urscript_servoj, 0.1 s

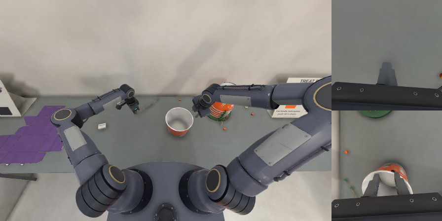R joints 21 25 31 116 -48 40 -70, 446 -180 192, 22 9 -97, -91 -35 -24, 34. L joints 41 76 65 84 -89 80 -11, 546 229 53, 1 0 -100, 79 62 1, 0. Torso joints 574. Base. Head 0 54. Camera 46 0 778, 58 0 -81, 0 -100 0
servoj([0.3584, 0.4398, 0.5465, 2.0268, -0.8343, 0.7066, -1.2139]) # right
rq_move(177) # right
servoj([0.7105, 1.3258, 1.1409, 1.4615, -1.5506, 1.3978, -0.1899]) # left
rq_move(255) # left
set_torso([0.574])
set_base([0.000, 0.000, 0.0000])
set_head([-0.0016, 0.9496])

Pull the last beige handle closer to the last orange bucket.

servoj([0.3621, 0.4279, 0.5573, 2.0215, -0.8177, 0.7209, -1.2263]) # right
servoj([0.8059, 1.2743, 1.1539, 1.6482, -1.5494, 1.3917, 0.0572]) # left
set_torso([0.568])
set_head([-0.0005, 0.9497])
